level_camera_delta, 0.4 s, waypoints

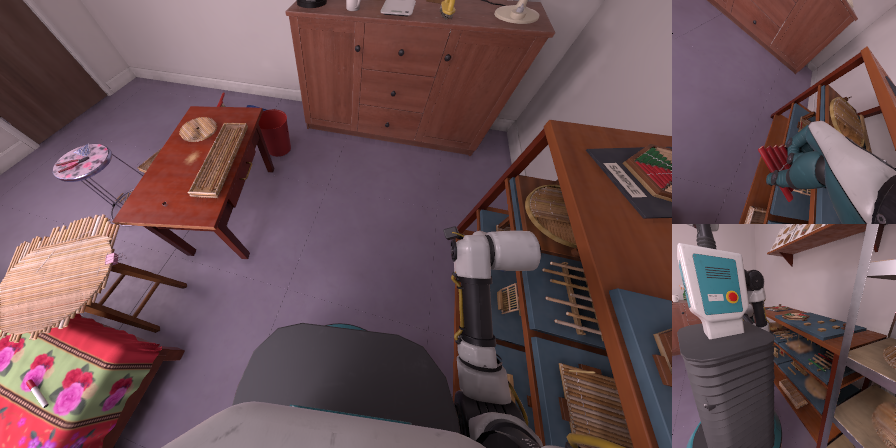R 356 598 234, 2 98 -18, 47 15 87, 0, tips 20 27 128, 20 41 64, 6 36 73, -13 107 121, -19 34 63. Base. Camera 1276, -2 86 51, 100 2 0

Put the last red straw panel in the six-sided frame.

R500459500500500500500t498507499i500500500m500499501r501493502l500500499 B500500500
